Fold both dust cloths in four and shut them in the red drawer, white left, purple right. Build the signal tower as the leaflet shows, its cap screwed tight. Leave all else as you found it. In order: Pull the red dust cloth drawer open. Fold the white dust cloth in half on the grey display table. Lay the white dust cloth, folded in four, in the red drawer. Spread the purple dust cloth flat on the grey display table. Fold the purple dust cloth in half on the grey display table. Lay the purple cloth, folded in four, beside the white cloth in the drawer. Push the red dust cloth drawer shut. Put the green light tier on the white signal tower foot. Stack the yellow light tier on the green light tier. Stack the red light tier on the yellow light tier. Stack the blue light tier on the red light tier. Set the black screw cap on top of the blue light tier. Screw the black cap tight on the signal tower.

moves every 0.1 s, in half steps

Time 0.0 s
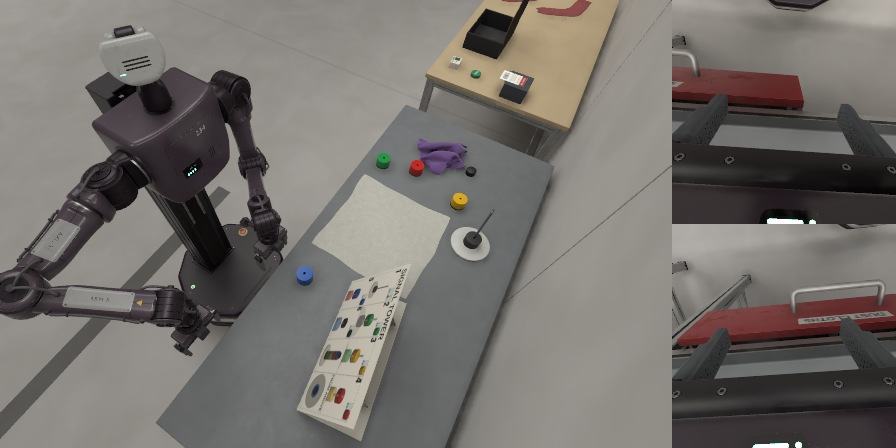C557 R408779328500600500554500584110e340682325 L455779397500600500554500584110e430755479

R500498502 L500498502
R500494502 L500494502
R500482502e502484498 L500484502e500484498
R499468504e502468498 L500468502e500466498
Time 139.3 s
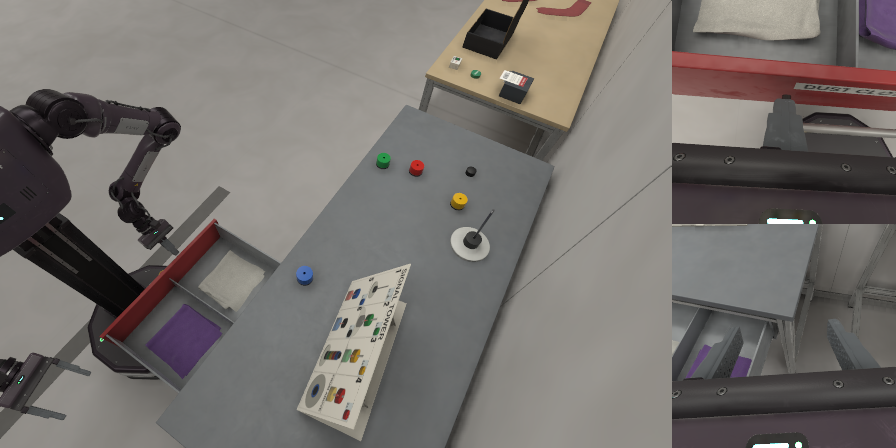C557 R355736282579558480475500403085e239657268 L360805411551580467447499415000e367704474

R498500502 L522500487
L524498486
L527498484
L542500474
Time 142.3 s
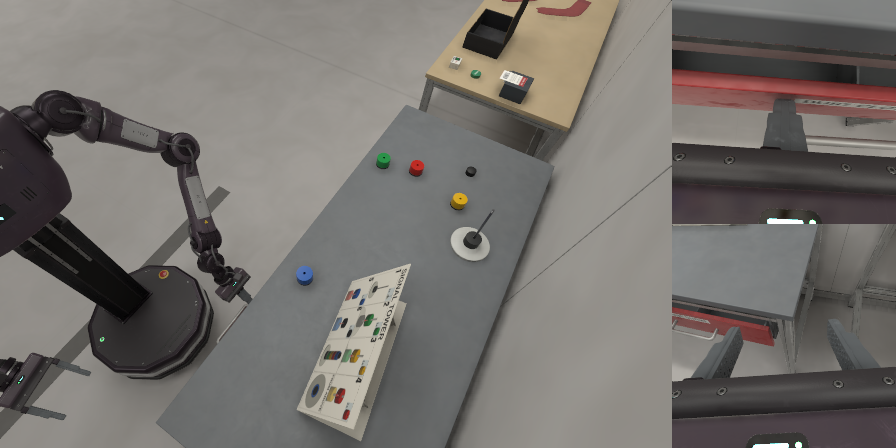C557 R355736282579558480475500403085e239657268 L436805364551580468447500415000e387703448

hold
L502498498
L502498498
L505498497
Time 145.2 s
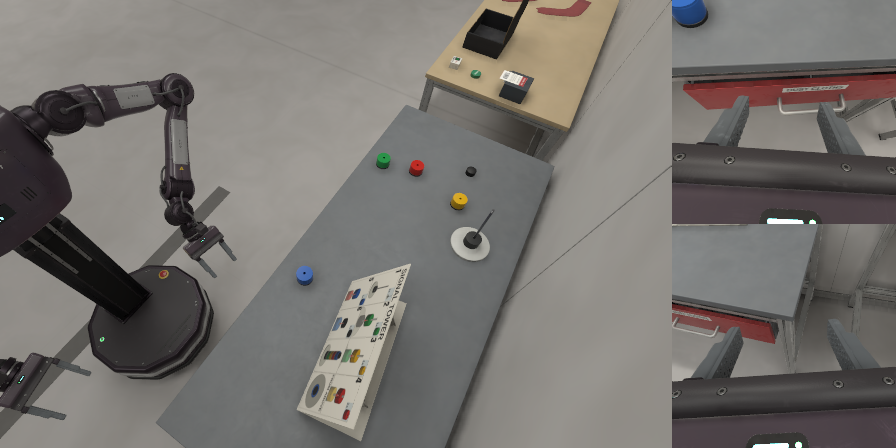C557 R355736282579558480475500403085e239657268 L420758377554568450433499425075e384675482

L483402518490516488500
L485406518492514489500
L488426514493510491500
L490450511495508495500
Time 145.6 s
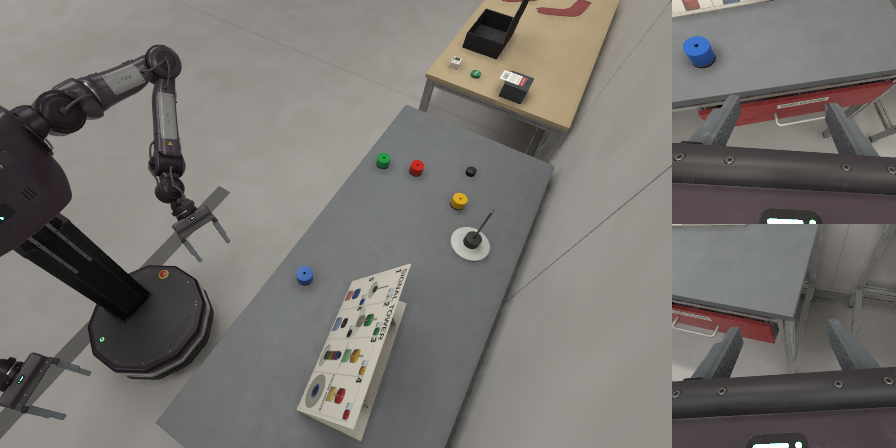C557 R355736282579558480475500403085e239657268 L417739381554560441426500433085e378660490

L495476505496504497500
L500492502
hold
hold
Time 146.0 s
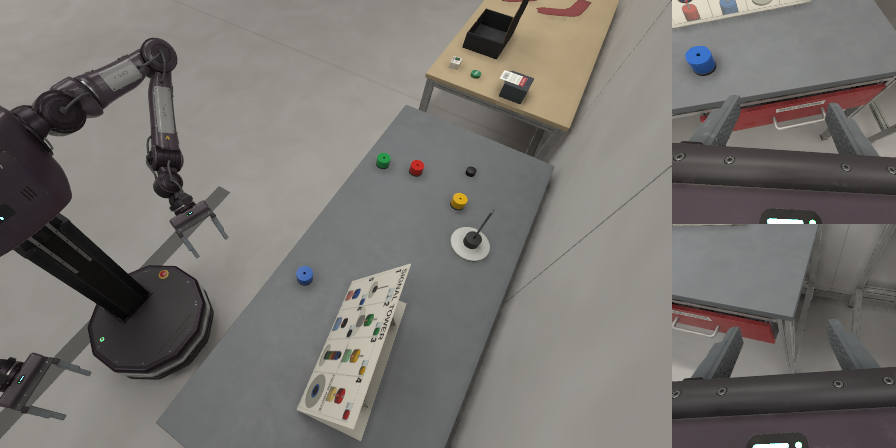C557 R355736282579558480475500403085e239657268 L416736381553558439425500434085e377657491

hold
L496500501 B503502500
B508508500
B515514499
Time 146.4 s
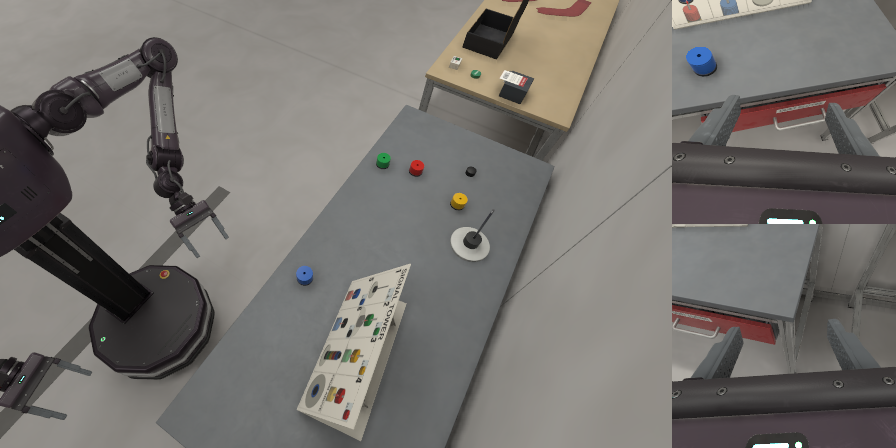C557 R356736282579558480475500403085e241657268 L417735381554558439425500434085e379657492

B521519499
B527524499
B531529499
B536533499
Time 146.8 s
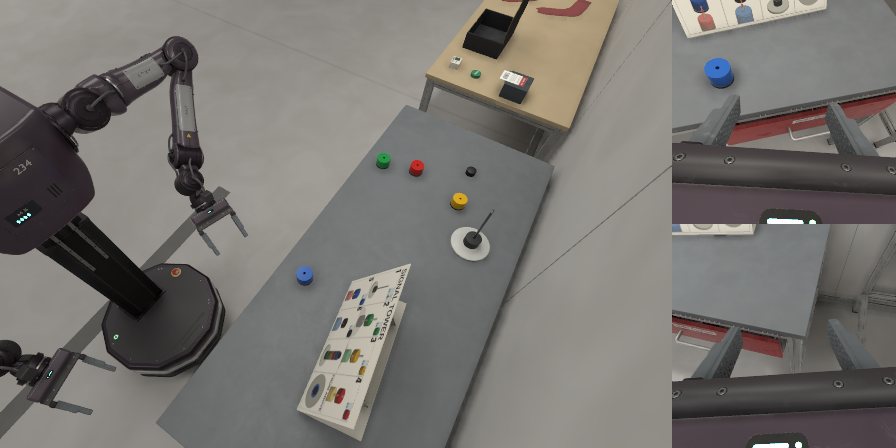C557 R372736285579558480475500403085e256657271 L433736384553559439425500434085e394657494

B540537499
B543541499
B546543499
B549545498
